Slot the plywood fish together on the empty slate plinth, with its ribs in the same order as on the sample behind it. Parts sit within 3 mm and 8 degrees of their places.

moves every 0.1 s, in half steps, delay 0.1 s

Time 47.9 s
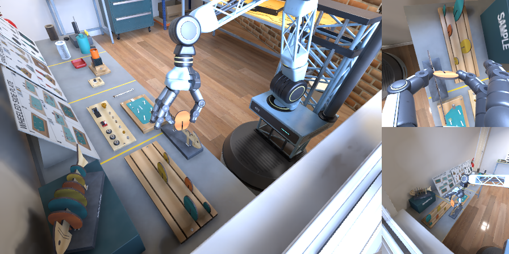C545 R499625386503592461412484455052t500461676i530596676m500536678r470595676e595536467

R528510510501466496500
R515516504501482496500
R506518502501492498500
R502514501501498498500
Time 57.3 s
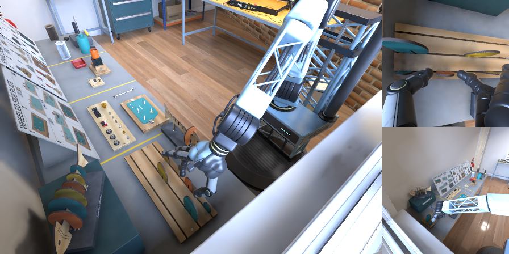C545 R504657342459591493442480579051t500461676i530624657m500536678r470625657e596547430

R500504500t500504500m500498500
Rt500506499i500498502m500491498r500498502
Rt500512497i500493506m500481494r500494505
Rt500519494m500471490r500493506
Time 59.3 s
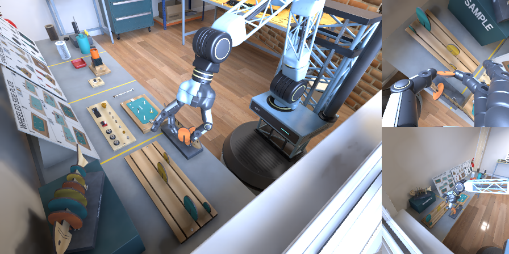C545 R498625373478591466403482514037t500468675i530594676m500529677r470597676e601534465

R486500569499452498500
R485500571501450498500
R482502574501446496500
R481502578501442496500
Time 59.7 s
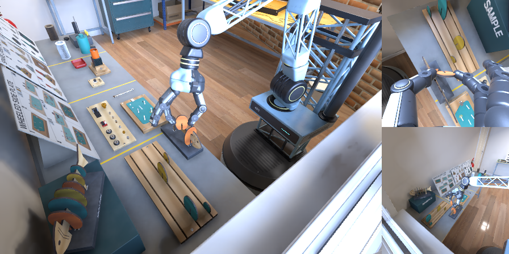C545 R495625387493591460404483477037t500468675i530594676m500529677r470597676e597535470

R481504578501442496500
R483512570503448497500
R486524550502462499500
R492532529502480499500
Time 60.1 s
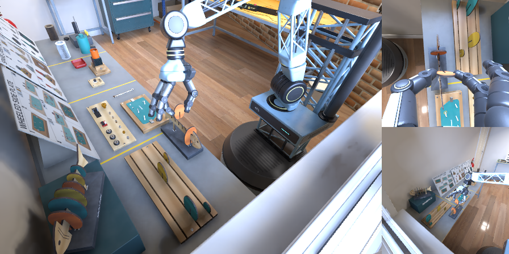C545 R492627402509592461419484444037t500468675i530594676m500529677r470597676e589537472

R497532512502492499500
R499524504
R500514500
hold
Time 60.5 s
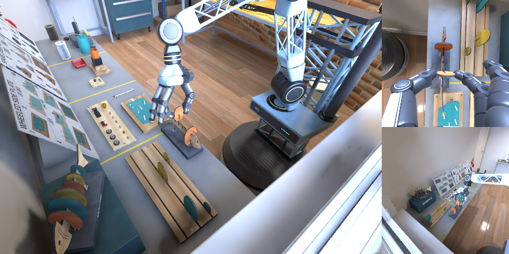C545 R491632403511592462421485441037t500468675i530594676m500529677r470597676e587538472

hold
hold
hold
R502502499497500503500
R503504497495502505500
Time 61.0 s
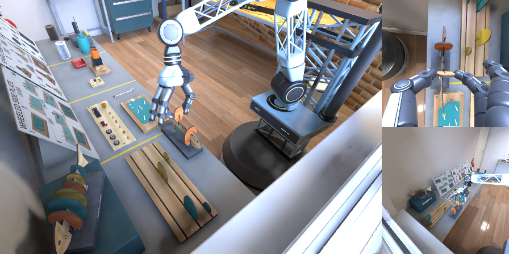C545 R491633403510592461421484441037t500468675i530594676m500529677r470597676e587538472

R502506499
R501510498
R500512500
R500512500
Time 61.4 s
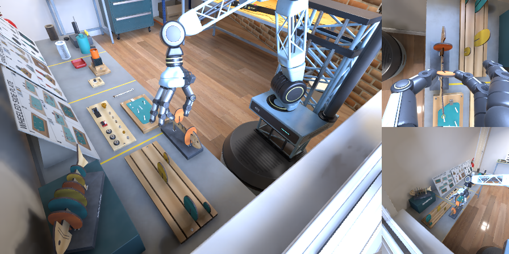C545 R492634402508591460421482442037t500468675i530594676m500529677r470597676e588538472

R500510500
R500510500
R502510501
R502512501
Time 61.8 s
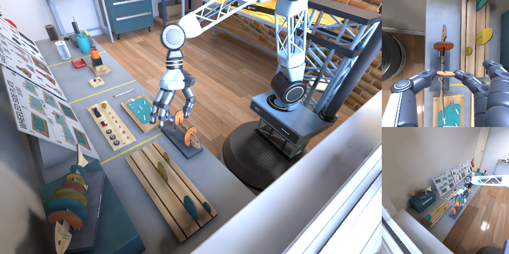C545 R492637403508591460420482442037t500468675i530594676m500529677r470597676e587538472

R500512500499500502500
R498510499
R500510500
R502512501
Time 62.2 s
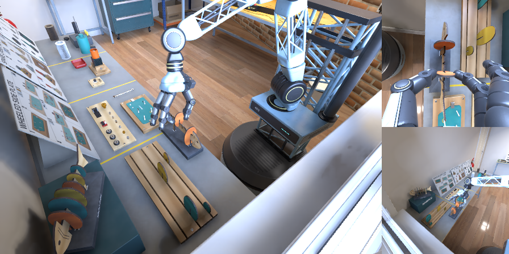C545 R492639402508591460421481442037t500468675i530594676m500529677r470597676e587538472

R500512500
R500510500
R500510500
R500510500
